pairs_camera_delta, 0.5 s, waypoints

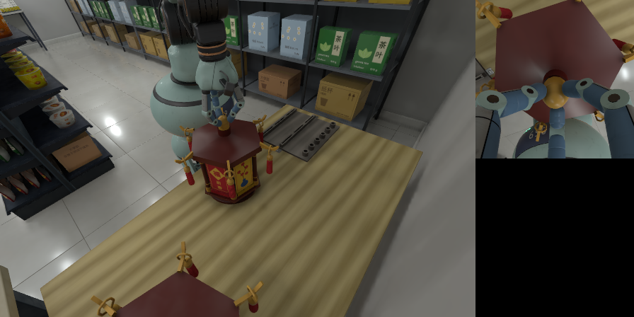R -39 -107 555, 8 72 69, -99 -5 17, 22, tips 0 -19 146, 18 7 146, -15 12 146. Base. Camera 562, -8 -72 -69

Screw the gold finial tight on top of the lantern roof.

position x=+0 y=+1 z=+0 rotation rx=+2.3 ry=+20.4 rz=+20.3 grip=-15 thumb thumb_x=+0 thumb_y=+5 thumb_z=-2 index index_x=-10 index_y=+2 index_z=-3 middle middle_x=+2 middle_y=-10 middle_z=-3 | base forward=+0 left=+0 turn_left=+0.0
